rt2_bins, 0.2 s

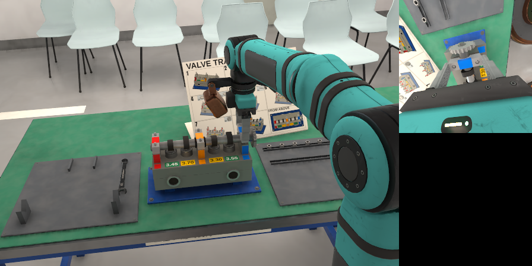R 621 130 952, 0 0 -100, -99 -10 0, 72. Camera -269 224 1500, 85 3 -53, 0 -100 -5

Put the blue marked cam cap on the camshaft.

0 128 128 124 128 128 128 112
